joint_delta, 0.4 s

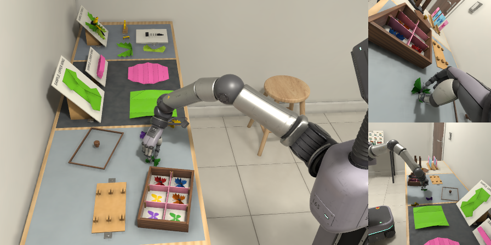R joints 126 41 -37 67 -124 63 59, 444 -501 25, 1 1 -100, 82 57 2, 11, tips 13 23 105, 13 56 105, 6 37 63, -8 34 55. Torso joints 672. Base. Camera 727 462 982, -30 -72 -62, -93 36 3

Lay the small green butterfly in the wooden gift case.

R490511517497495488495499t500500500i500500500m500500499r500500500 T499 B500500500
